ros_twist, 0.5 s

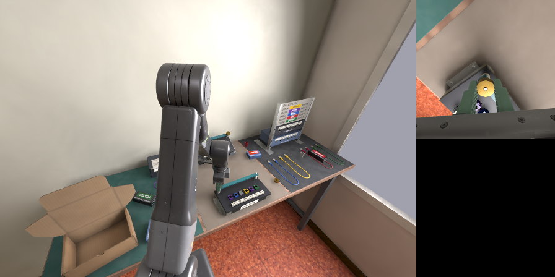R 378 -296 80, 0 0 -100, 85 -52 0, 25. Base. Camera -88 -37 731, 75 -33 -57, -40 -92 0

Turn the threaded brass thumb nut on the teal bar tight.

twist: {linear: {x: -0.001, y: 0.001, z: 0.000}, angular: {x: 0.00, y: 0.00, z: -0.01}}
gripper: {position: 0.040}
cmd_vel: {linear: {x: 0.000, y: 0.000}, angular: {z: 0.000}}
